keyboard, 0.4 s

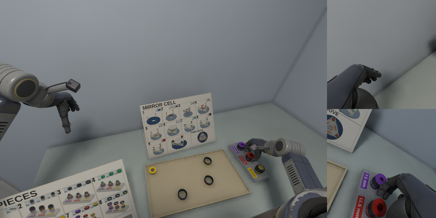R 453 652 430, 0 100 -1, 6 1 100, 43, tips 15 18 124, 24 76 126, 6 76 125, -10 40 66, -22 40 59. L -332 352 383, 0 100 0, 24 0 -97, 96, tips 15 12 123, 21 -106 124, 4 -106 125, -13 -107 122, -28 -104 102. Base. Camera 717, 0 63 78, 100 0 0

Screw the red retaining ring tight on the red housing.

R> d1 w1 q7 x1
